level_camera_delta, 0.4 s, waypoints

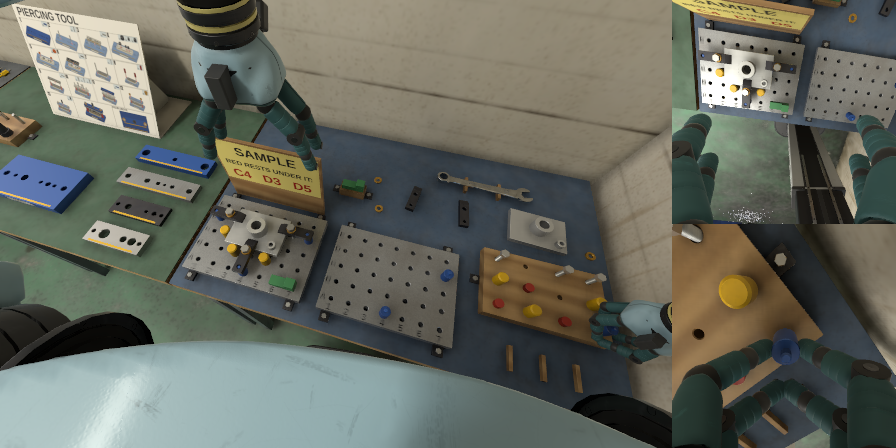R 531 574 72, 0 100 0, 56 0 -83, 15, tips 19 -14 130, 19 17 131, -19 5 127, -19 -5 127. L -95 259 262, 0 100 0, 99 0 -15, 112, tips 19 66 131, 19 -66 131, -19 -66 131, -19 66 131. Base. Camera 635, 0 87 49, 100 0 0

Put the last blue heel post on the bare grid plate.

R448453518499501500485t500518492i500474488m500485492r500515492 L499500500500500500500
